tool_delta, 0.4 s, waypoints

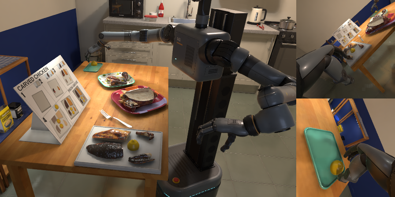R -421 612 1744, -16 95 27, -90 -2 -44, 60, tips 17 8 123, 27 85 125, 6 85 124, -16 85 121. L 247 490 603, -28 95 11, 89 30 -34, 68, tips 17 -4 124, 27 -89 125, 6 -89 124, -16 -89 121. Base. Camera 1411, 2 48 88, 100 -5 0

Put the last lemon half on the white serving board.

R508499527500500500501t500500500i500500500m500500500r500500500 L500500500500500500501t500500499i500500500m500500500r500500500
